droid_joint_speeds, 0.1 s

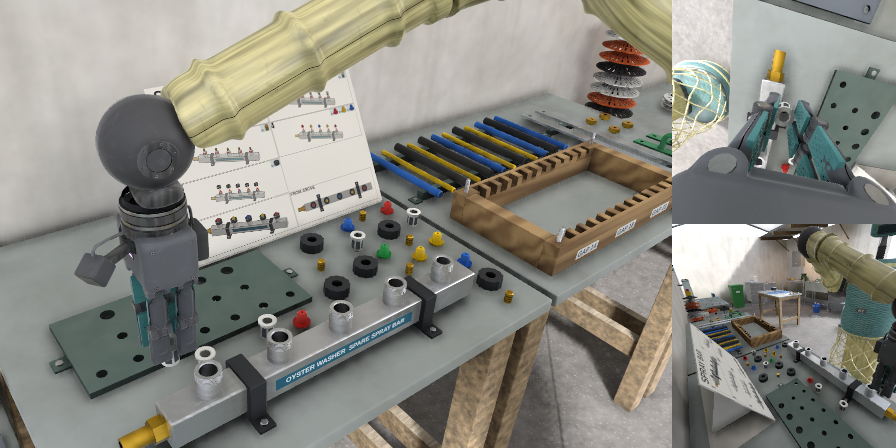R joints 119 -2 58 83 -54 -66 -6, 725 228 144, 0 0 -100, 96 -27 0, 22. Torso joints 634. Base. Camera 273 530 613, 52 -68 -52, -77 -63 6

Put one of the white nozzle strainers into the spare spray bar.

[0.12, 0.14, -0.03, 0.32, -0.02, 0.12, 0.11, 0.82, 0.000, 0.000, 0.000, 0.00]
